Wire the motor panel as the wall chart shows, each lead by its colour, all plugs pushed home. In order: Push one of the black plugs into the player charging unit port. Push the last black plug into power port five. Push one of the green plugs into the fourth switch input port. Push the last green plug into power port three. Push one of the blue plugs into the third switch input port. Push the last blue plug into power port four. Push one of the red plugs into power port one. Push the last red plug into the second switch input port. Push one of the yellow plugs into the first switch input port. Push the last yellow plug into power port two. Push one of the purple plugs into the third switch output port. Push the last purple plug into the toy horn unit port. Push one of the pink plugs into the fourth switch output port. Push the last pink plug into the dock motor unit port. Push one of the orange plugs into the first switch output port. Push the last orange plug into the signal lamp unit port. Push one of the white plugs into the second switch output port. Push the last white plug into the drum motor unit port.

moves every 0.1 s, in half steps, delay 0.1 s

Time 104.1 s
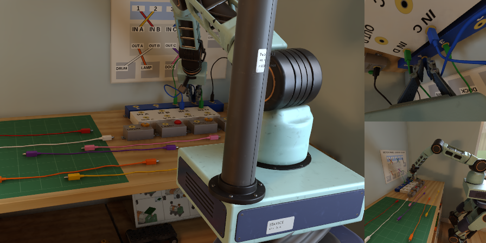C519 R515611628511572568401500515012e501510509

hold
hold
R500516500
R500506500
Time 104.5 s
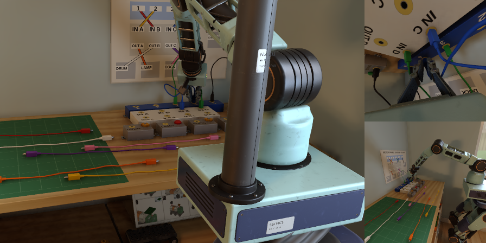C519 R515611628511572568401500515012e501510509

R501502498
R501498498
hold
hold
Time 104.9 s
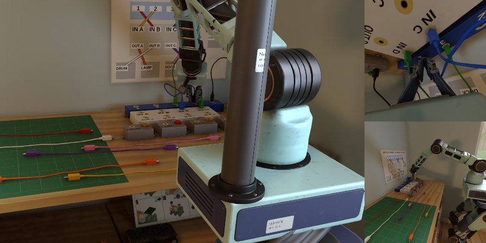C519 R515611628510573567401500515012e501510509

R501498498500500500512
hold
hold
hold
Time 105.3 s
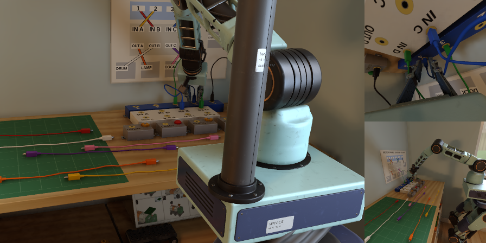C519 R515611628510573567401500515024e501509509

hold
R498498499
R499496498
R500490494
